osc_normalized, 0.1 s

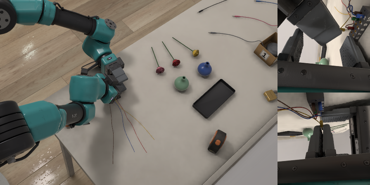R 795 2 836, 68 19 -71, -28 96 0, 4. L 816 15 837, 18 -98 -6, 4 7 -100, 70. Camera 537 -540 1860, 27 42 -86, 92 -37 11

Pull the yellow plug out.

[-0.014, -0.001, -0.011, 0.000, 0.000, -0.024, 1.00, 0.000, 0.000, 0.000, 0.000, 0.000, 0.000, -0.55]
